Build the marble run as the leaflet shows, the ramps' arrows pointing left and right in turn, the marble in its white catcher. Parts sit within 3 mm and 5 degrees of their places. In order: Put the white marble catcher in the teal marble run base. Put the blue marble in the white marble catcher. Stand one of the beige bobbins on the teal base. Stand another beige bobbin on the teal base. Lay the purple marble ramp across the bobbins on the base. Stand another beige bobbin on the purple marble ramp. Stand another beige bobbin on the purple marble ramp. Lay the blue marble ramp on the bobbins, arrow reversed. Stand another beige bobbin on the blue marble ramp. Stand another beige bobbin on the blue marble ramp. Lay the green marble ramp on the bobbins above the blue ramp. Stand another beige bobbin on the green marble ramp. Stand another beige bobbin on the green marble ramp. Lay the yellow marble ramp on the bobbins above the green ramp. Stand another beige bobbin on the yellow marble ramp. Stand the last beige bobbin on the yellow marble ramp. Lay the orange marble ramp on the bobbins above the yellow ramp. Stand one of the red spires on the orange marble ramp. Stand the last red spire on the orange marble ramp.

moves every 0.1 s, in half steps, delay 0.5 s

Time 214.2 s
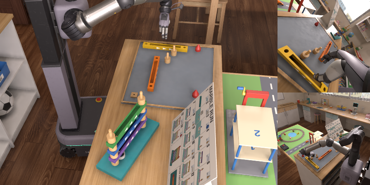C545 R526759615500600500480500402044t512511604i520568606m505567605r491534556e474692594

Re517526472
Re522538463
Re522542463
Re519542469
Re517546470
Re514544476
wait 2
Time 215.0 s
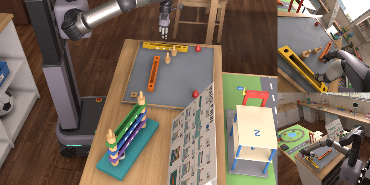C545 R526759615500600500480500402044t512511604i520568606m505567605r491534556e477697589

hold
hold
R499514506
R500530510498500500500e501508520
R500552510e500510524
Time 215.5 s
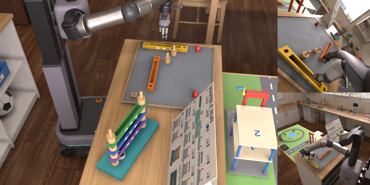C545 R526759615500600500480500402044t512511604i520568606m505567605r491534556e480705584

R499566508e498508526
R497574504500500500500e498510524
R498574500e498510526
R498562500e498510524
R498546500e499508520
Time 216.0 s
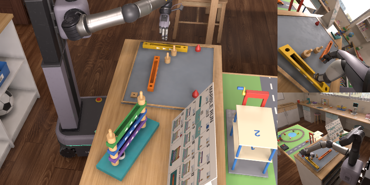C545 R526763616500600500480500402044t512511604i520568606m505567605r491534556e480706587

R498526500e500504514
hold
hold
hold
R498498502
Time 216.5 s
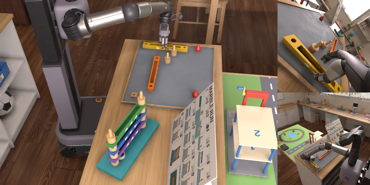C545 R526778617500600499480499402044t512511604i520568606m505567605r491534556e479708592

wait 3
R500498502
hold
hold
R498500502
hold
hold
Rt502513501i498491500m498492501
